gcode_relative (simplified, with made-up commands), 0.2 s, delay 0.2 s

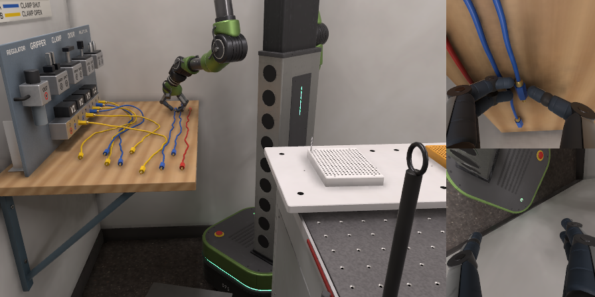R 5 -217 624, 37 16 -92, 78 48 40, 126, tips 0 -75 146, 12 74 147, -12 74 147. L 388 181 854, 12 -20 -97, 85 53 0, 19, tips 0 19 129, 12 -18 130, -12 -18 131. Base. Camera -998 1221 1346, 67 -65 -37, -70 -71 -1

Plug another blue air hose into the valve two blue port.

T2 G91 G1 X0.0 Y0.0 Z0.0 A0.0 B0.0 C0.0 S8.3
T2 M100 (thumb) 0.0 -1.0 0.0
